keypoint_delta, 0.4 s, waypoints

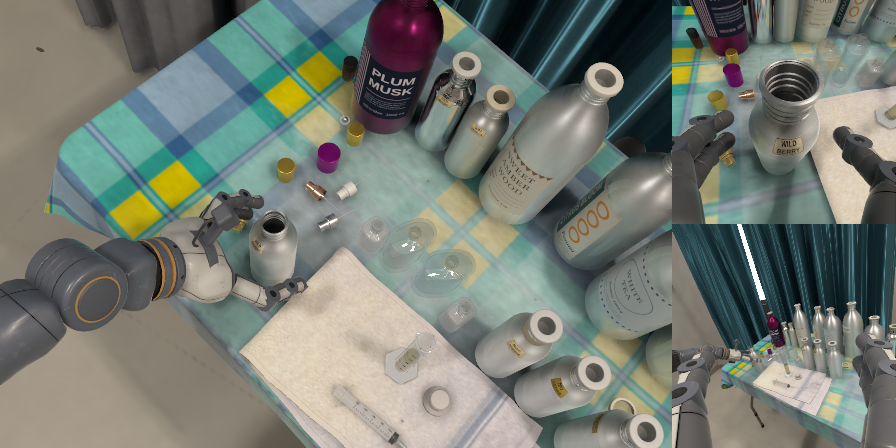R 179 436 -303, 11 7 99, 97 20 -12, 126, tips 0 -75 146, 12 74 147, -12 74 147. L -4 738 264, 67 63 39, 52 -3 -85, 92, tips 0 55 145, 12 -54 147, -12 -54 147. Camera 830, 9 93 37, 100 -10 0

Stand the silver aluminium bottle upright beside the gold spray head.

R500500500 L487485492502501497498499505t500500500i500500500m500499500
